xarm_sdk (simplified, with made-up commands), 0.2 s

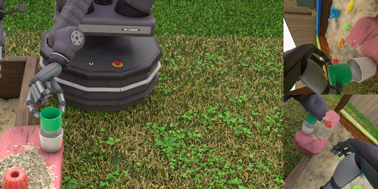R 592 -387 468, 0 0 -100, 100 0 0, 114, tips 15 -24 137, 21 109 141, 4 109 141, -13 110 136, -28 111 118. L 816 -215 433, 72 21 -66, -27 96 2, 35, tips 15 -6 140, 15 -75 140, 7 -37 66, -9 -37 57, -23 -35 52. Camera 1827 -152 1204, -81 17 -56, 14 99 10
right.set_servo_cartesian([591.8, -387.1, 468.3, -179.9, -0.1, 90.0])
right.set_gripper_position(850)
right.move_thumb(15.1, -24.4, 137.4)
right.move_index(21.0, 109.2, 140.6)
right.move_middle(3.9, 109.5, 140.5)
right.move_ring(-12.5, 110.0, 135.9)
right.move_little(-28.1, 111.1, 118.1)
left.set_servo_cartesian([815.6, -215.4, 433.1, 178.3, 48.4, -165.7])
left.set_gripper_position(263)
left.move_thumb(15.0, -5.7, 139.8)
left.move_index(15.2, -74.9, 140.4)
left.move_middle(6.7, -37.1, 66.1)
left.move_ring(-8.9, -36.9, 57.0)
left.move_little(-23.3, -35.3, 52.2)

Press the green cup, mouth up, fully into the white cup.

right.set_servo_cartesian([591.9, -386.8, 468.4, -180.0, 0.0, 90.0])
left.set_servo_cartesian([815.7, -215.0, 432.5, 178.3, 48.4, -165.7])
left.set_gripper_position(152)
left.move_thumb(15.3, -18.6, 138.7)
left.move_index(16.2, -59.7, 137.3)
left.move_middle(6.8, -37.2, 66.0)
left.move_ring(-8.9, -36.3, 57.5)
left.move_little(-23.3, -35.1, 52.2)
